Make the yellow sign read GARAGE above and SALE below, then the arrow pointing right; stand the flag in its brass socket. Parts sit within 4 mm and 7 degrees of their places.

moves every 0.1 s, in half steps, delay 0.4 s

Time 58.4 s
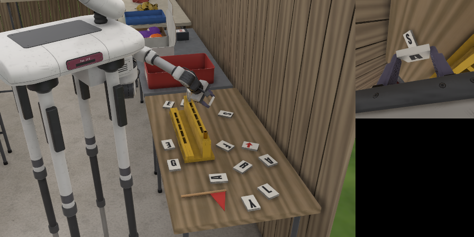C531 R533739700555576535463560429055e417674715

R452504527459470485500
R464512522468478490500e452522470
R478518518481486495500e476512484
R489520515e488512492
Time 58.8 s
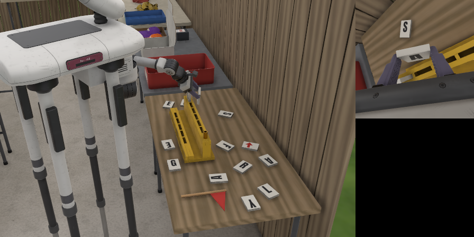C531 R518732707562575522502526403055e391685706

R496512508
R498504501500500500500
hold
R500500500
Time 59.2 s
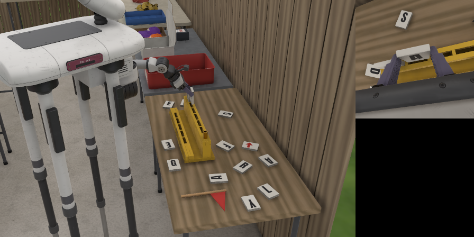C531 R511735711564575516518506402055e384689701

R501502502
R500512503
R499520506499500498500
R501518504
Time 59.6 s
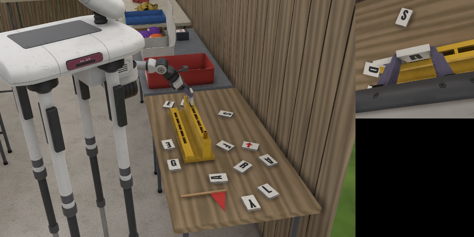C531 R511736712564575516518506402055e384689701

R501512502
R500512497
R500512497
hold
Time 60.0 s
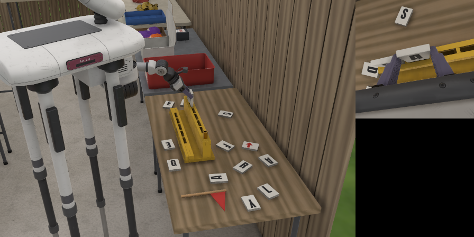C531 R511739713565575515518505402055e384691701

R500502500
hold
hold
R500508500497500500500
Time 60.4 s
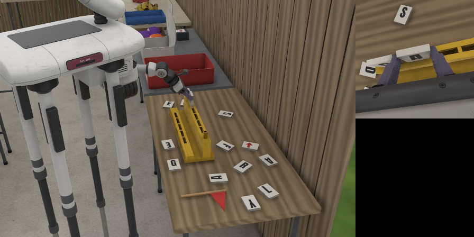C531 R511741713565575516518505402055e384693701

R500516503496500498500
R500518503496500498500
R500514503494500499510
R498508501497500500503
hold
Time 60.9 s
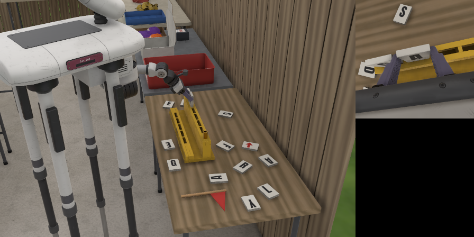C531 R511742713565575515518504402055e384693701

R500502500
hold
hold
hold
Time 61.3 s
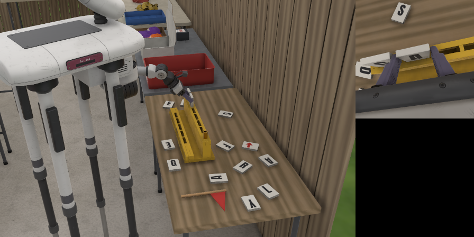C531 R511745713566574512517501402063e383695700

hold
hold
R487484497
R477466491498500501500
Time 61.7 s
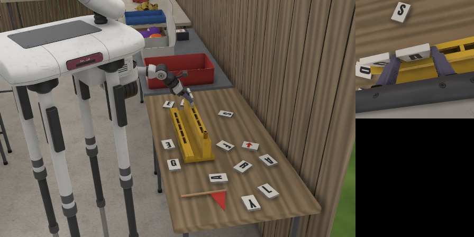C531 R511745713566574513518501402058e383696700

R490450472494498508500
R518446446486494514512
R550460422479492522500
R570480406475490529500
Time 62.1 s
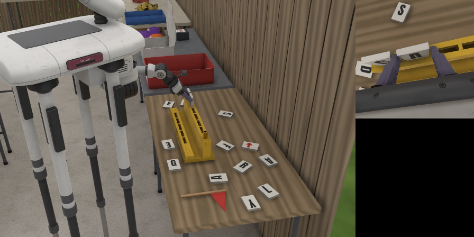C531 R509741712565575513518501402058e381693699

R580500399474488532500
R581518397477488532500
R579530398477488532500
R577534399478486534500
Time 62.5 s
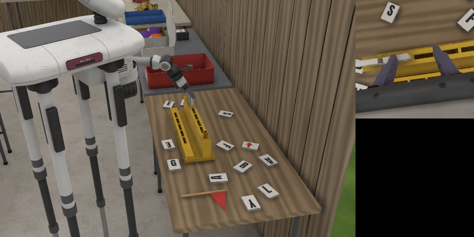C531 R517733697552585504524490403070e398682710

R576536400480486532500
R576538400481488534500
R576540400481488534500
R576540400484486534500
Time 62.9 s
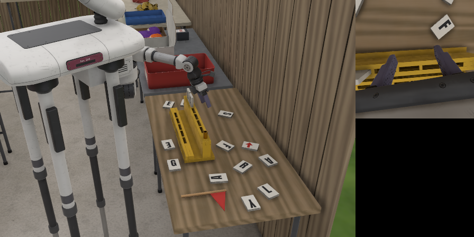C531 R532738678533594494535482408070e426678717

R574540402487486534500
R574542402487486534500
R573542400487486534500
R571542404490488535500
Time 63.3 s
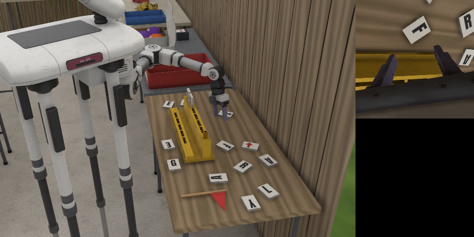C531 R551748655506598481551481416070e471681711

R568540413491488533500
R560536422493490529500
R548532436494492524500
R537528451496494517500
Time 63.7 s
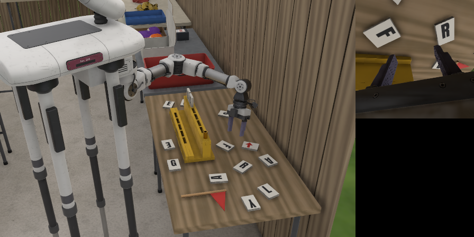C531 R567757634482594472563489423070e499689691

R523524468498496510500
R510520481499496506500
R503514495
hold
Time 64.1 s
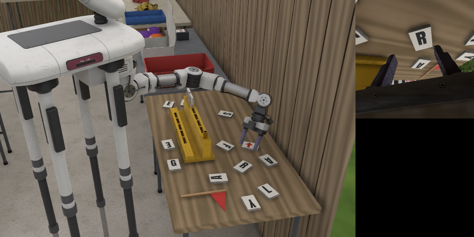C531 R578764620466587466569499428070e515696669

R501500502
hold
hold
hold
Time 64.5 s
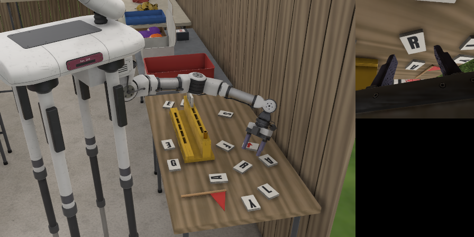C531 R579767618464586465571500429070e517698665

hold
R501498502
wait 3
R492522494
R484546490
R481558487500498500500
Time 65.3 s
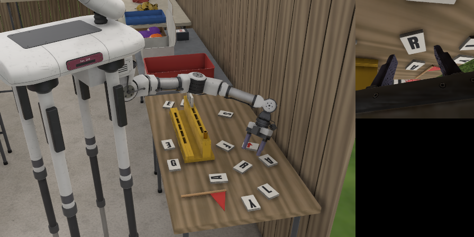C531 R580767618464587465571500429070e517698665

R483558488
R488548492
R493536495
R497518497
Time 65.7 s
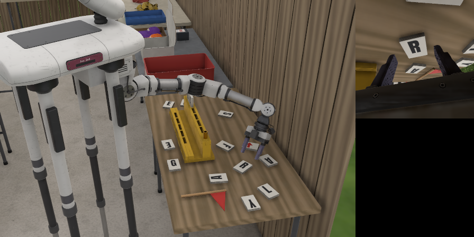C531 R577775616464587465571500429070e516702665

R499506498
hold
R500500500500500500475
hold
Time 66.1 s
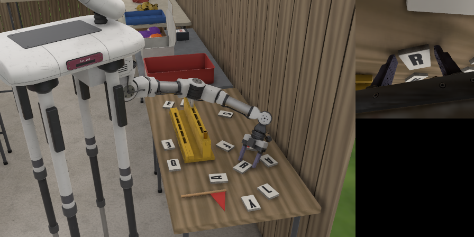C531 R575782614465586464571500430070e515706664

hold
hold
hold
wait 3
R500482500500500500490
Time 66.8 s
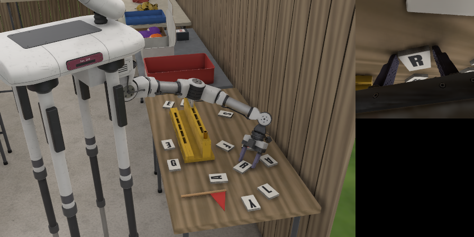C531 R575782614465587464571500430056e515706664

R500460500
R500442500
R500436500
R500442500
R500454500
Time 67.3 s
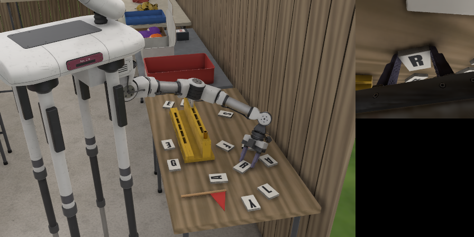C531 R575780614465587464571500430055e515704666

R500476500
R500492500
hold
hold
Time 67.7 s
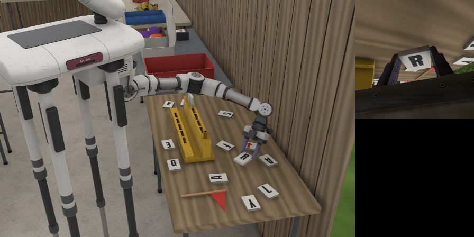C531 R575767615465587464571500430055e514698669

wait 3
R499502498
hold
R500500500
hold
hold
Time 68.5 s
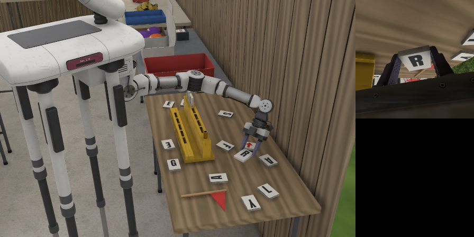C531 R575766614465587464571500430055e515698669

B493501500
B481504500
B466507500
B455510500
B446512501
B442513501
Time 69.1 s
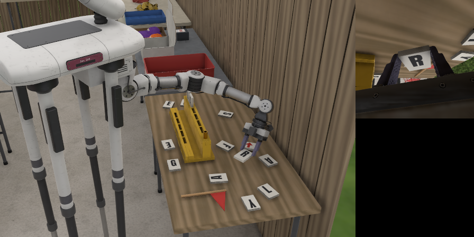C531 R574766614464586464571500430055e512698667

B440513500
B443513500
B449512500
B458509500
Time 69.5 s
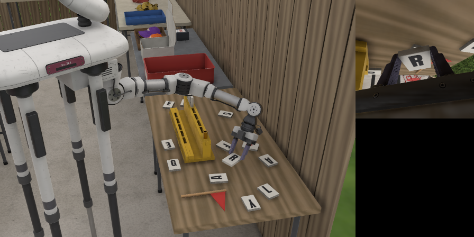C531 R558766606465586464571500430055e497698660

B470507500
B483504500
hold
hold
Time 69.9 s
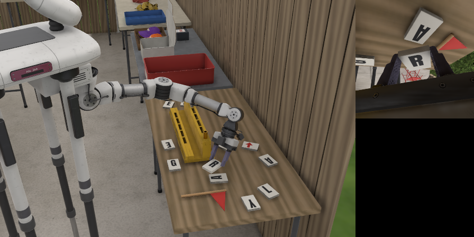C531 R535765594465587464571500430055e475698649

hold
hold
hold
hold
